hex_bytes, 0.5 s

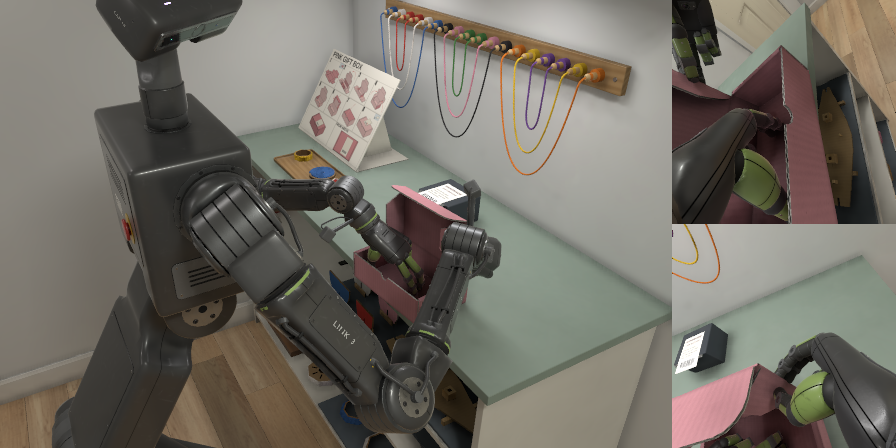R 242 662 1011, -31 54 78, 94 30 17, 9, tips 14 39 121, 23 61 123, 6 66 124, -10 40 60, -21 40 54. L 110 780 1071, 13 98 14, -81 2 58, 96, tips 16 13 123, 24 -106 124, 4 -106 125, -10 -40 66, -21 -39 60. Base. Camera 1614, -1 51 86, 100 2 0

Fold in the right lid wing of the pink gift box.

83B87183D72D809ABCD877F27B981D80381C80C7FE8208157F58118167FB7FD8117FF8057FF80080080013B7F37F580880080080080E803801800800800800800800800801803
